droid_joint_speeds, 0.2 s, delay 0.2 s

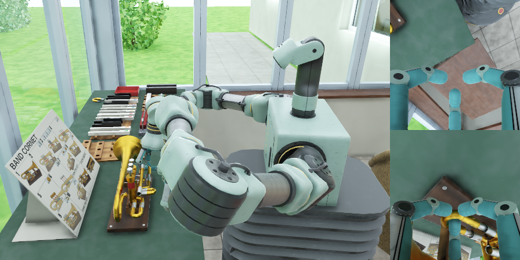R joints 80 45 -78 106 -128 98 97, 519 -181 56, 15 20 -97, -40 91 13, 13, tips 0 -14 132, 12 7 132, -14 8 132. L joints 126 52 -101 131 -97 108 -127, 339 219 217, 0 0 -100, -98 -17 0, 26, tips 0 21 133, 18 -10 133, -18 -10 133. Torso joints 259. Base. Camera 224 880 735, 10 -90 -43, -99 -11 0

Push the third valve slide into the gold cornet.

[0.00, -0.04, 0.00, 0.01, -0.02, 0.01, 0.05, 1.00, 0.000, 0.000, 0.000, -0.001, -0.007, -0.003, 0.010, 0.000, -0.004, 0.00, 0.00, 0.00, 0.00, 0.00, 0.00, 0.00, 0.82, 0.000, 0.000, 0.000, 0.000, 0.000, 0.000, 0.000, 0.000, 0.000, 0.000, 0.000, 0.000, 0.00]
